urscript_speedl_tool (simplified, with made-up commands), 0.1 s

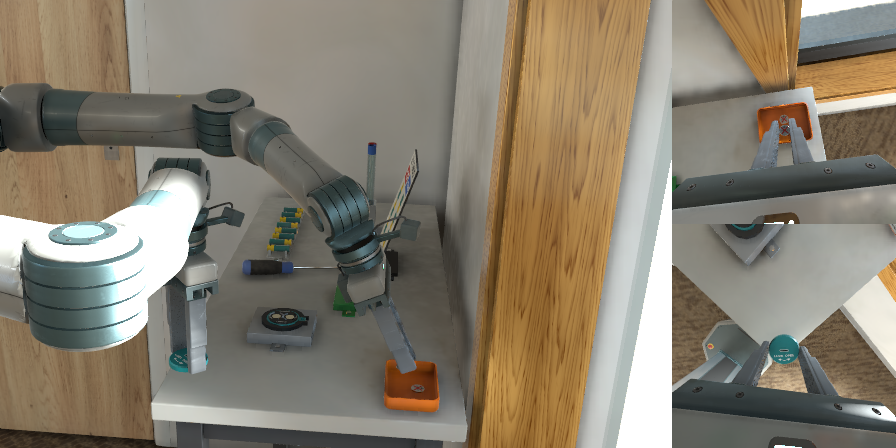R -201 554 941, 0 100 0, 55 0 -83, 55. L 121 567 962, 42 91 -3, -8 0 -100, 19. Base. Camera 623, 1 35 94, 100 -3 0

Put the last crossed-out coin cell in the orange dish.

right: speedl(in_tool([0.000, 0.000, 0.000, 0.00, 0.00, 0.00]), a=5)
right: rq_move(165)
left: speedl(in_tool([-0.030, 0.000, 0.046, 0.00, 0.00, 0.00]), a=5)
left: rq_move(229)
set_base([0.000, 0.000, 0.00])
